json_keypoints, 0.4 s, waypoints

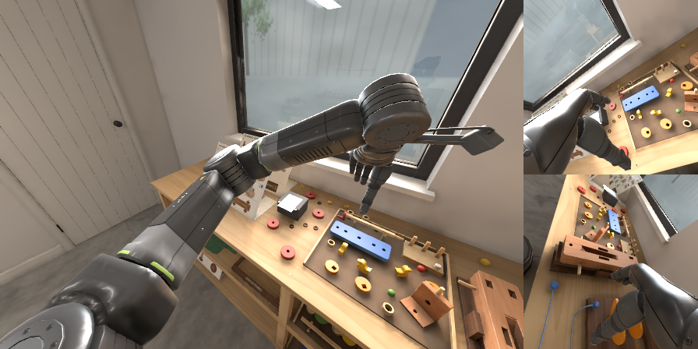R 449 -539 163, 0 0 -100, 58 82 0, 96, tips 15 -12 123, 21 106 124, 4 106 125, -13 107 122, -28 104 102. L 476 17 393, 0 -1 -100, -100 0 0, 96, tips 15 12 123, 21 -106 124, 4 -106 125, -13 -107 122, -28 -104 102. Base. Head 32 30. Camera 79 49 638, 72 46 -52, 53 -85 -1
{"right": {"points": [449.0, -539.5, 283.1, 415.5, -586.5, 162.9, 482.6, -491.9, 163.2], "thumb": [15.0, -12.0, 123.1], "index": [21.1, 105.6, 124.2], "middle": [3.9, 106.3, 125.3], "ring": [-12.5, 106.7, 121.6], "little": [-28.2, 104.4, 102.2]}, "left": {"points": [475.8, 17.3, 512.6, 417.7, 16.5, 392.7, 533.7, 16.5, 392.6], "thumb": [15.1, 12.0, 123.1], "index": [21.1, -105.7, 124.2], "middle": [4.0, -106.2, 125.3], "ring": [-12.5, -106.9, 121.6], "little": [-28.1, -104.4, 102.2]}, "base": [0.0, 0.0, 0.000], "head": [0.557, 0.522]}

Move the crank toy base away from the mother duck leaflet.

{"right": {"points": [448.8, -541.6, 282.0, 415.3, -588.5, 161.8, 482.4, -493.8, 162.1], "thumb": [14.9, -12.0, 123.1]}, "left": {"points": [475.5, 14.2, 512.8, 417.4, 13.5, 392.9, 533.4, 13.4, 392.8]}, "base": [-2.1, -61.0, 0.099]}
